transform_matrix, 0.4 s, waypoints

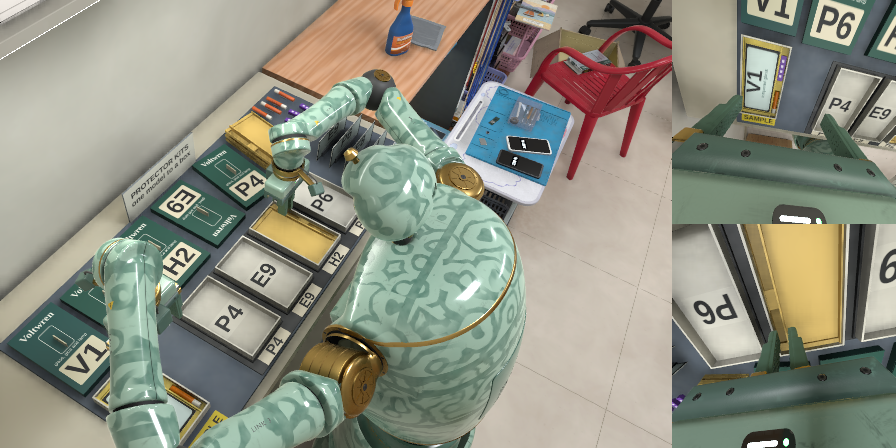R 463 -113 874, 0 -1 -100, -1 100 -1, 13. L 439 335 992, -2 0 -100, 0 -100 0, 110. Base. Camera 31 617 1898, 24 -58 -78, -86 -50 11
right matrix: -1.000 -0.013 0.005 0.463 -0.013 1.000 -0.006 -0.113 -0.005 -0.006 -1.000 0.874; gripper: 0.013
left matrix: 1.000 0.001 -0.023 0.439 0.001 -1.000 -0.002 0.335 -0.023 0.002 -1.000 0.992; gripper: 0.110
base: 0.000 0.000 0.000

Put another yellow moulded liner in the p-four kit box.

right matrix: -0.997 0.073 -0.002 0.554 0.073 0.997 -0.004 -0.172 0.002 -0.004 -1.000 0.907; gripper: 0.026
left matrix: 1.000 0.000 -0.009 0.433 0.000 -1.000 0.006 0.398 -0.009 -0.006 -1.000 0.978
